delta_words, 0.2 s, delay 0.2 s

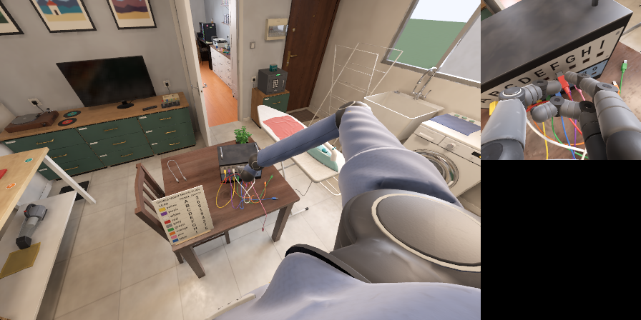R 34 842 777, -1 68 74, 94 27 -23, 0, tips 0 -11 165, 15 15 178, -15 -25 119. Base. Camera 1738, 0 69 72, 100 0 0

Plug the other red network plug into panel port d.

R left 1 away 3t500511493i500483493m500500500
